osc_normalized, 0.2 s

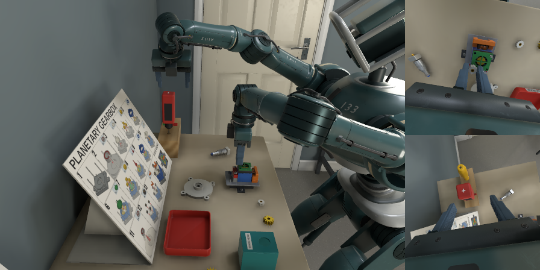R 577 -170 275, -4 -50 -87, -100 7 1, 74. L 377 -24 81, 0 0 -100, 18 98 0, 18. Base. Camera 577 743 576, -9 -88 -47, -100 9 3

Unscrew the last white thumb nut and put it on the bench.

[0.000, 0.000, 0.000, 0.000, 0.000, 0.000, -0.35, -0.004, -0.003, 0.000, -0.003, -0.007, 0.710, 0.78, 0.000, 0.000, 0.000]
